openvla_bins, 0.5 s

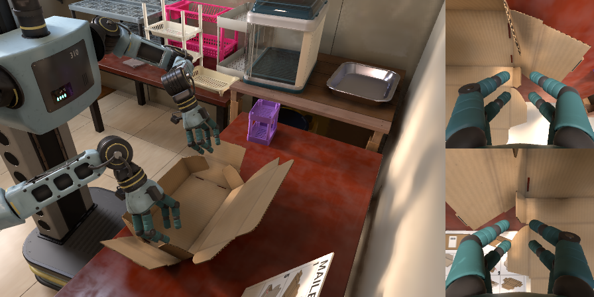R -134 192 752, 43 84 34, 48 -53 70, 28, tips 19 -22 131, 19 22 131, -19 22 131, -19 -22 132. L -43 -9 1007, 42 84 35, 46 -53 71, 28, tips 18 22 131, 19 -22 131, -19 -22 131, -19 22 131. Base. Camera 1352, 2 -79 -61

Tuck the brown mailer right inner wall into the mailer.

129 129 128 129 127 130 63 128 128 128 128 128 128 128 128 128 128 128 128 129 131 130 140 119 144 63 128 128 128 128 128 128 128 128 128 128 128 128 128 128 128
